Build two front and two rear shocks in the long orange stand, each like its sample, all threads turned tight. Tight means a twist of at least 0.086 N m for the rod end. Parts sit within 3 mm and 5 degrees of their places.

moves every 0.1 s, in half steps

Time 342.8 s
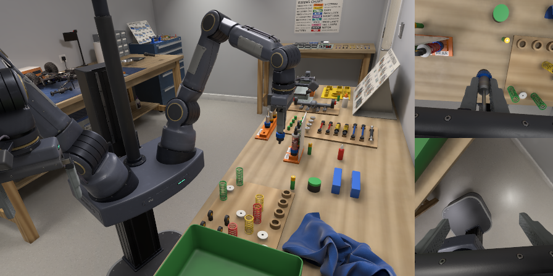C527 R414588356500600500408501460110e364524416 L555603457500600499455499411016e506524516

L500498606
L502498606
L500498604
L500498604
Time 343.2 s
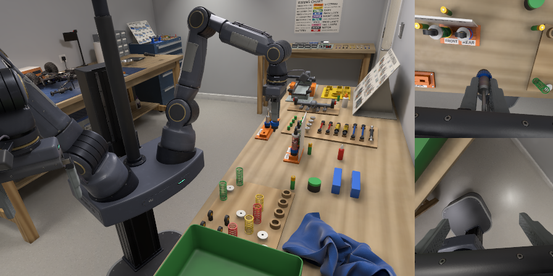C527 R414588356500600500408501460110e364524416 L555603480500600499455499411016e493521523

L500498606
L500500604
L500500604
L502502604
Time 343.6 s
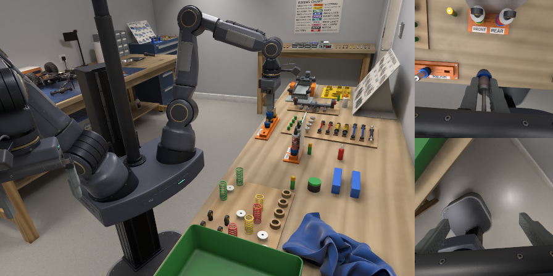C527 R414588356500600500408501460110e364524416 L555603503500600499455499411016e484519526

L502508604
L502522600502498500500
L500534592
L501552574
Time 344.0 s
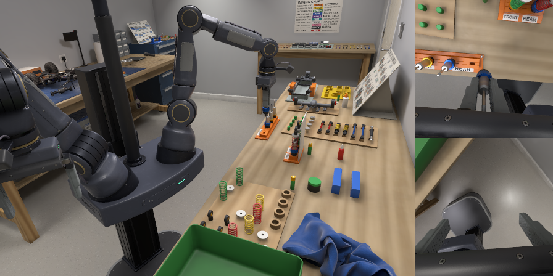C527 R414588356500600500408501460110e364524416 L556608525500600500456499410016e484519525

L499566548
L500576524
L500574508
L500558502
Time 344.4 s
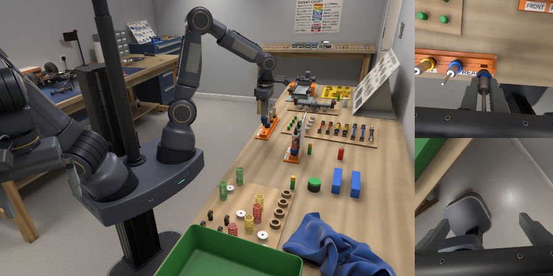C527 R414588356500600500408501460110e364524416 L556624532499600500456500410016e492521525

L498534500
L498514498
hold
hold
L498498500
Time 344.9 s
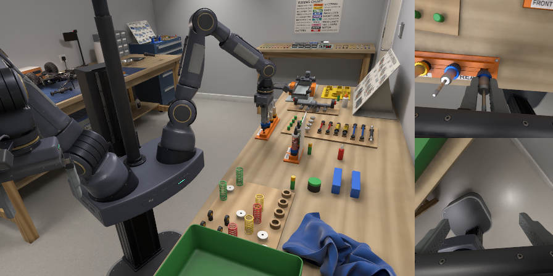C527 R414588356500600500408500460110e364524416 L556628532500600500456500410016e495522525

hold
L498504500
L500512500
L500518502
L498520502
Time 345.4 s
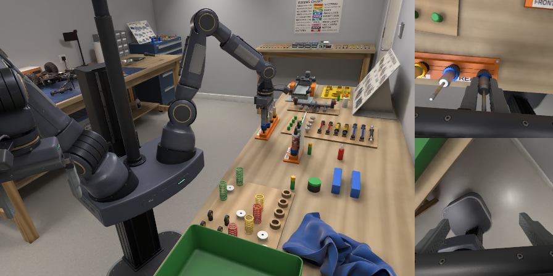C527 R414588356500600500408500460110e364524416 L556631532500600500456500410016e496522525

L498518500
L498514502
L498506502
L498502502
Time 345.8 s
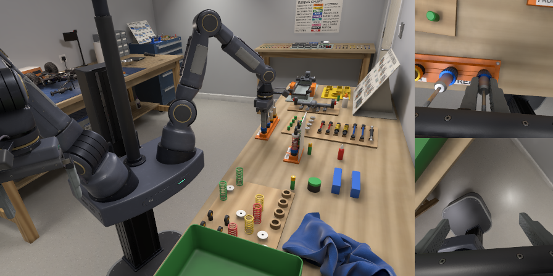C527 R414588356500600500408500460110e364524416 L556634532500600500456500410016e498523525

hold
hold
L500500502500500500514
hold
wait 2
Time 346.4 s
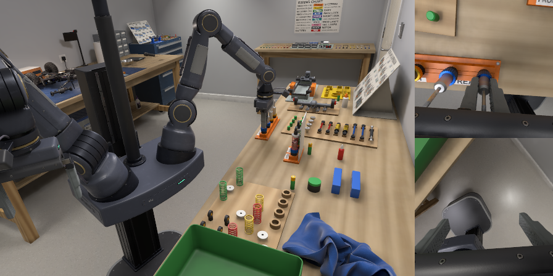C527 R414588356500600500408501460110e364524416 L556634532500600499456499410017e498523525

hold
L498500500
hold
hold
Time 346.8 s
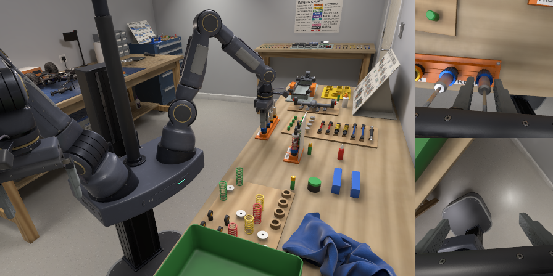C527 R414588356500600500408500460110e364524416 L556634532500600500456500410030e498523525

hold
hold
hold
L498498498
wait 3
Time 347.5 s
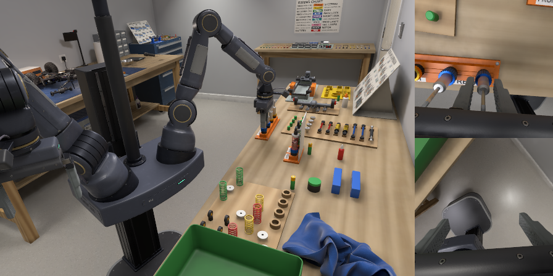C527 R414588356500600500408500460110e364524416 L556634532500600500456500410030e498523525

L500482500
L500462500
L498440500
L496428500500500500505
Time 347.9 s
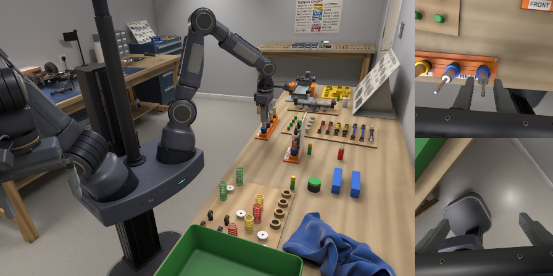C527 R414588356500600500408500460110e364524416 L556625532500600500456500410030e494521525

L496436498
L494454492
L489472472
L477484448
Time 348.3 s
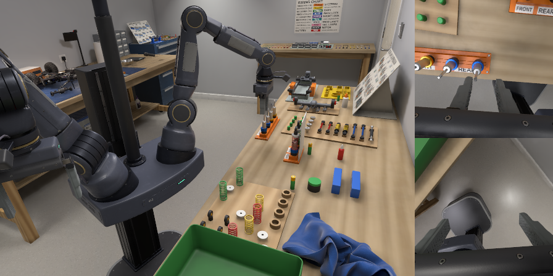C527 R414588356500600500408500460110e364524416 L554616527500600500456500410035e486519525

L467492425
L462498411
L460500405
L458498401
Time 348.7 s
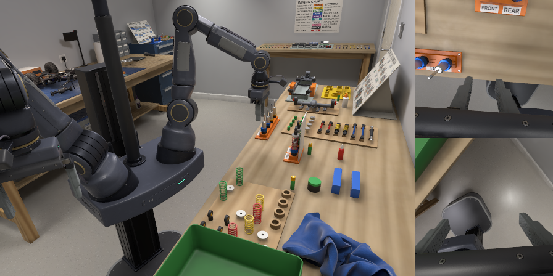C527 R414588356500600500408500460110e364524416 L546615507500600500456500410035e480519526

L458500403
L460500405
L460500405
L458500403
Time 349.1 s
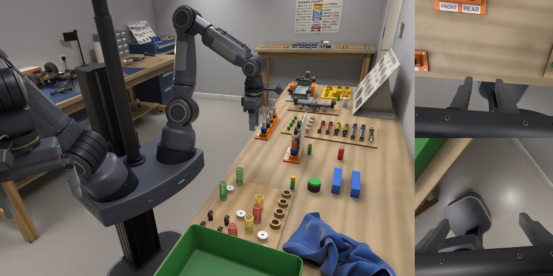C527 R414588356500600500408500460110e364524416 L537615486500600500456501410035e481519527

L460500405
L460498401
L460500405
L460502405
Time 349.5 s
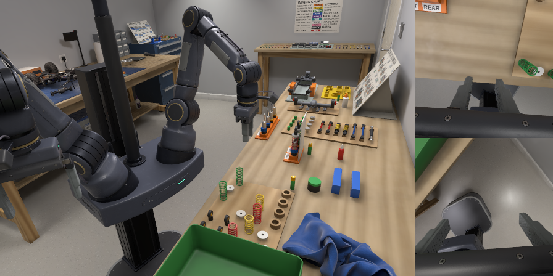C527 R414588356500600500408500460110e364524416 L528615464500600500456501410035e490520524

L460506405
L462514409e571518455
L467528423
L475540442
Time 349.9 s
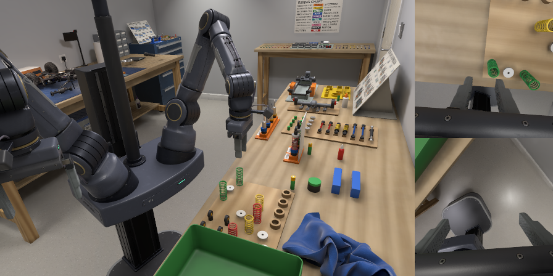C527 R414588356500600500408500460110e364524416 L520620446500600501456500410035e505524515

L485538466
L494528490
L498516500
hold
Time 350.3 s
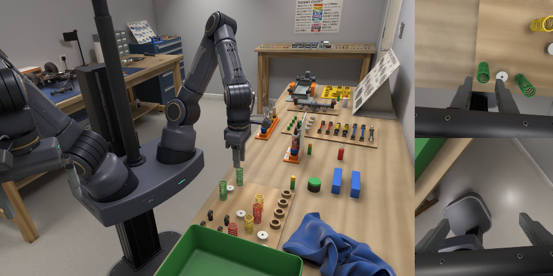C527 R414588356500600500408501460110e364524416 L519626442500600500456500410035e510526509

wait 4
L498498504
hold
hold
hold
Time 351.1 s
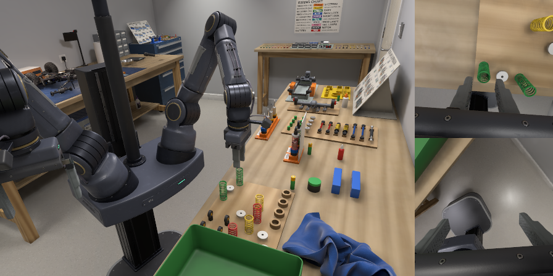C527 R414588356500600500408501460110e364524416 L518625443500600500456500410035e510526509

L500512502
L500528502
L500544502
L500550502
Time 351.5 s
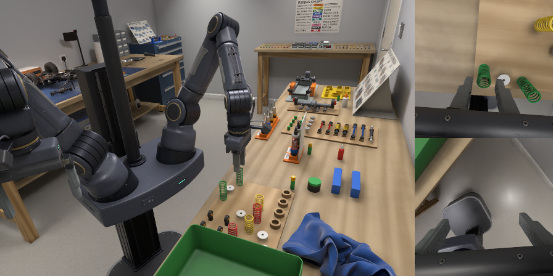C527 R414588356500600500408501460110e364524416 L519631443500600500456500410035e513527507

L498544502
L498528502
L500516502
L500508502
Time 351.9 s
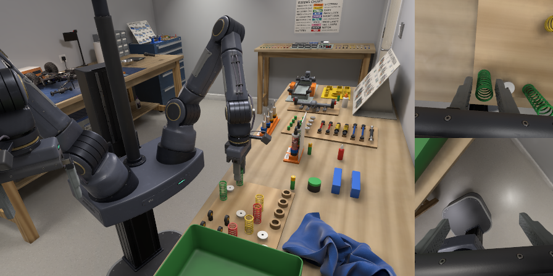C527 R414588356500600500408501460110e364524416 L519639443500600500456500410035e517530503

hold
hold
L498498502500500500494
hold
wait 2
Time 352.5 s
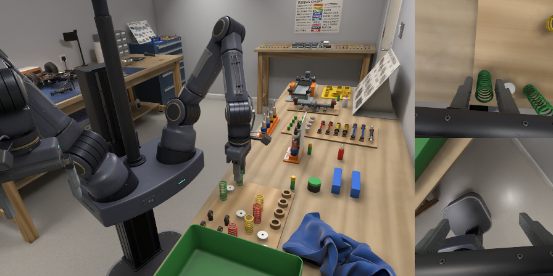C527 R414588356500600500408501460110e364524416 L519639443500600500456500410035e517530503

hold
L500500500500500500494
hold
L500500502500500500494
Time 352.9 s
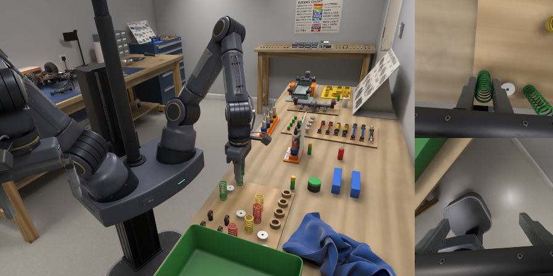C527 R414588356500600500408501460110e364524416 L519639443500600500456500410024e517530502

hold
hold
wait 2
L498482502
L498460502
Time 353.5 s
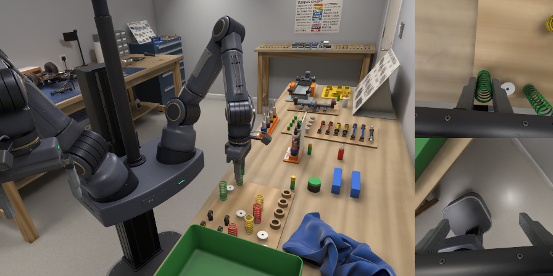C527 R414588356500600500408500460110e364524416 L519638443500600500456500410024e516529503

L498432502
L500412502
L502408508
L506416518500500500500
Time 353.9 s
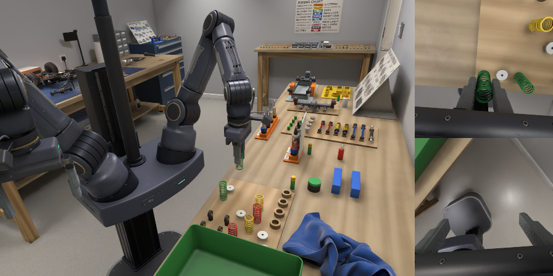C527 R414588356500600500408501460110e364524416 L519620443500600500456500410024e507524511

L515432540
L527446567
L536466587
L540482597
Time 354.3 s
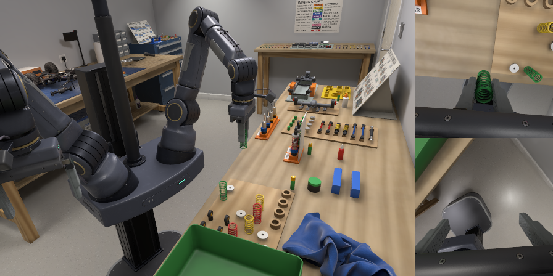C527 R414588356500600500408501460110e364524416 L525609456500600499456500410024e494521522

L542492599
L542496599
L542500599
L542500599
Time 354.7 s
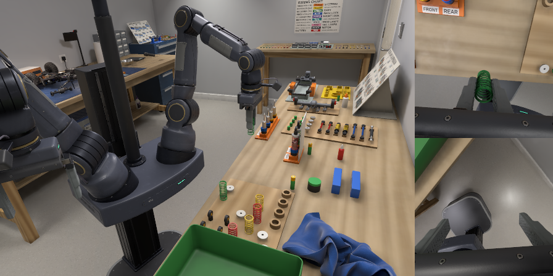C527 R414588356500600500408501460110e364524416 L534608478500600499456499410024e481519528

L542500601
L542500601
L544500601
L544498599
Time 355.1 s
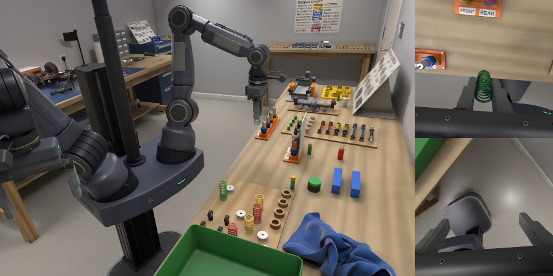C527 R414588356500600500408501460110e364524416 L543608500500600499456499410024e477519527

L544500601
L542500601
L542500599
L544500599
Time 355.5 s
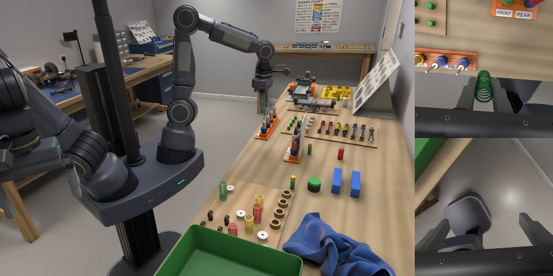C527 R414588356500600500408501460110e364524416 L553608522500600499456499410024e481519526

L544500599
L544498601
L542500599
L542500599
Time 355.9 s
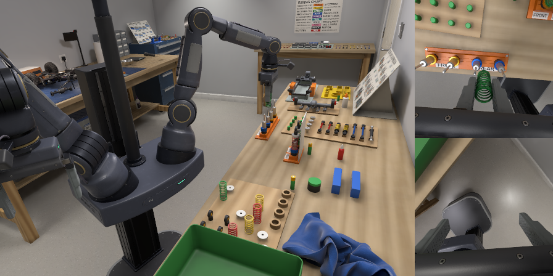C527 R414588356500600500408501460110e364524416 L563608544500600500456499410024e493521525

L542500599
L540498599e564530519
L538500589
L534500583
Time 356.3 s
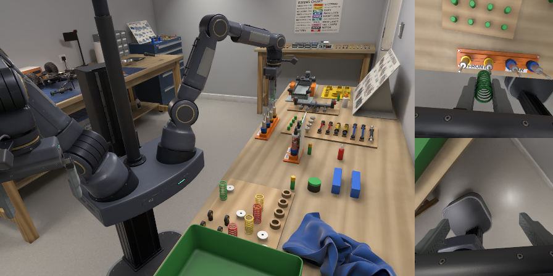C527 R414588356500600500408501460110e364524416 L572608565500600500456499410024e507528528

L525500558
L513500536
L504500516
L500498504
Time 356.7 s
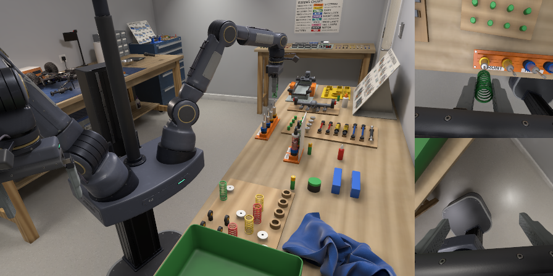C527 R414588356500600500408500460110e364524416 L576608574500600500456500410024e513532531

hold
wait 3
L498498498
L496498498
L496498498
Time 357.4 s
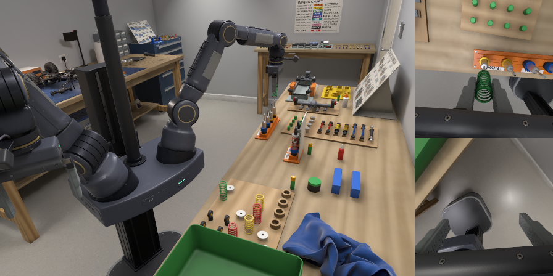C527 R414588356500600500408500460110e364524416 L576608574500600500456500410024e513532531

hold
hold
L498512500
L498528498
L500542500
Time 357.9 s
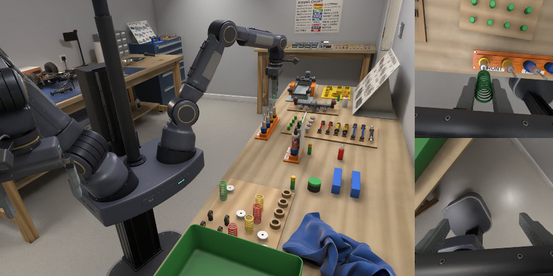C527 R414588356500600500408500460110e364524416 L576611574500600500456500410024e513533531

L500548500
L498544500
L498534500
L498528500
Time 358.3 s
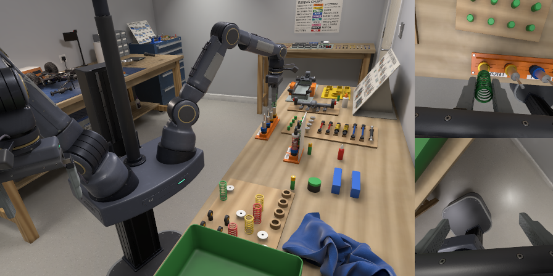C527 R414588356500600500408500460110e364524416 L576621574500600500456500410024e516535532

L498528500
L498532500
L498536500
L498528500
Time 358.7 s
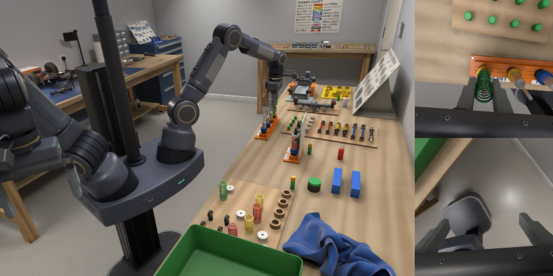C527 R414588356500600500408500460110e364524416 L576628574500600500456500410024e518537533

L498514500
L498504500
hold
hold
hold
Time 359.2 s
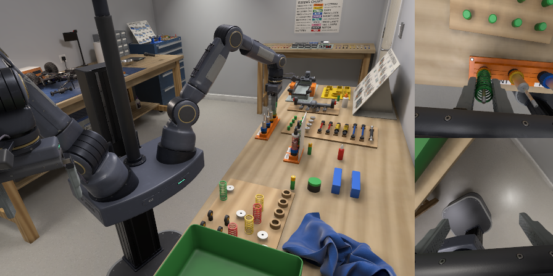C527 R414588356500600500408500460110e364524416 L576631574500600500456500410024e518537533

L500498500500500500510
L500498500500500500509
hold
hold
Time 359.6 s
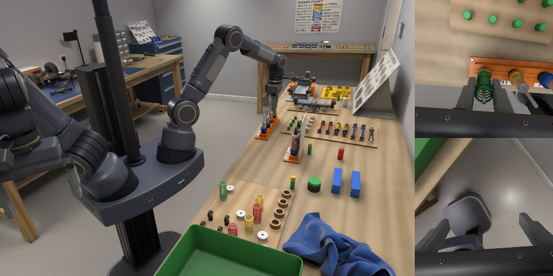C527 R414588356500600500408500460110e364524416 L576630574500600500456500410032e519537533

hold
hold
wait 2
L498480500
L498460500
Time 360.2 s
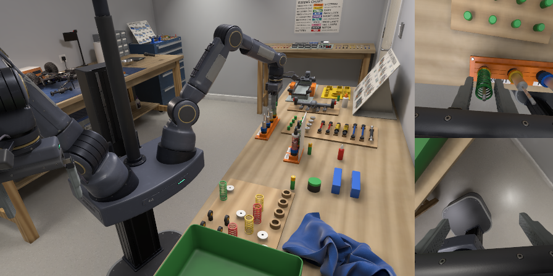C527 R414588356500600500408500460110e364524416 L576628574500600500456500410033e518537533

L496444500
L496438498500500500503
L494448488
L489468470
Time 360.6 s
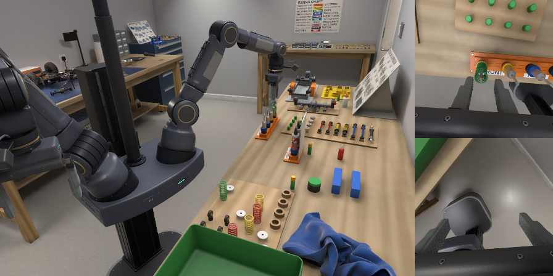C527 R414588356500600500408500460110e364524416 L575617572500600500456500410033e514533531

L479482444
L472490417
L466496403
L464498399
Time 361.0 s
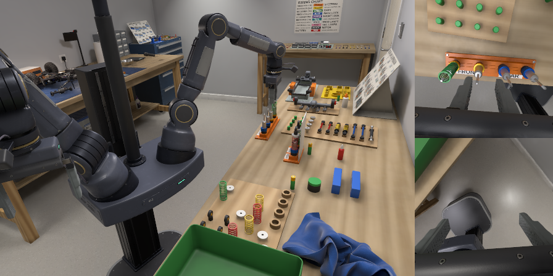C527 R414588356500600500408500460110e364524416 L569615553500600500456500410036e504526526

L464500397
L464500397
L464498399
L464498397
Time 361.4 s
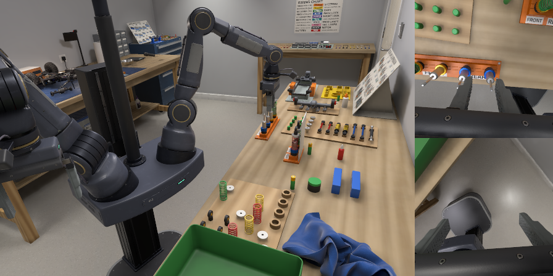C527 R414588356500600500408500460110e364524416 L561615530500600500456501410036e493521525

L464498399
L464500397
L464500395
L466500397
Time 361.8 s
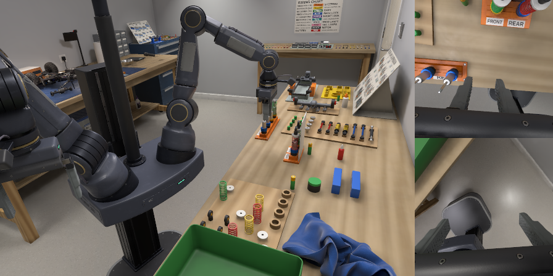C527 R414588356500600500408500460110e364524416 L554615507500600500456500410036e487520525

L464498397
L462498399
L458500401
L454500401
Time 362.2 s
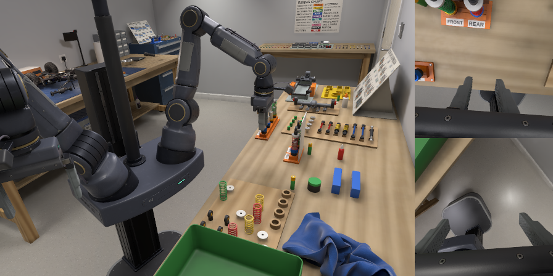C527 R414588356500600500408500460110e364524416 L545615485500600501456501410036e488520525

L448500405
L444500407
L442498411
L438500411
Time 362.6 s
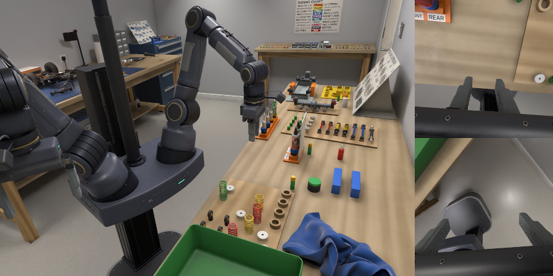C527 R414588356500600500408500460110e364524416 L532615464500600500456501410036e493520523

L436500413
L436498413
L438498415
L436500415
